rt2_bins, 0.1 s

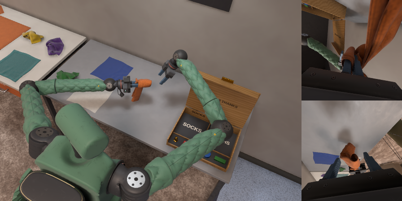R 825 -53 1063, -24 44 -87, -88 -48 0, 70. L 764 59 1013, 48 -88 -1, 88 48 -2, 6. Base. Camera -274 -430 2258, 59 23 -78, 41 -91 4

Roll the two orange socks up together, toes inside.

0 128 128 128 128 128 128 92 128 128 128 128 128 128 242 128 128 128
